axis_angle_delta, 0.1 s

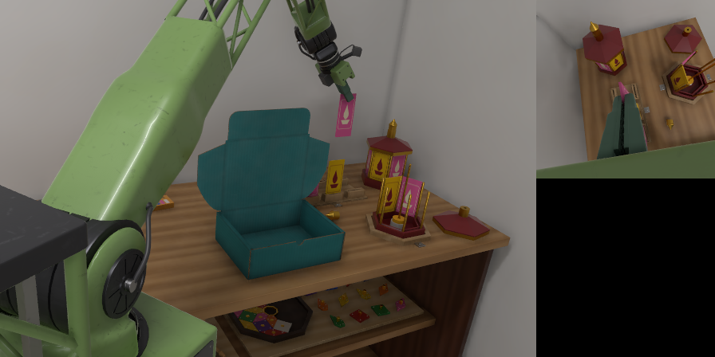R 1141 77 315, 50 -35 -80, -54 -84 3, 2. Base. Camera -297 -432 681, 82 43 -39, 50 -86 9

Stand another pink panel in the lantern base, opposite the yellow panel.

position: -2.0 -4.5 2.2; rotation: 0.50 -0.07 -0.86 0.4; gripper: 0.0
base: 0.0 0.0 0.0
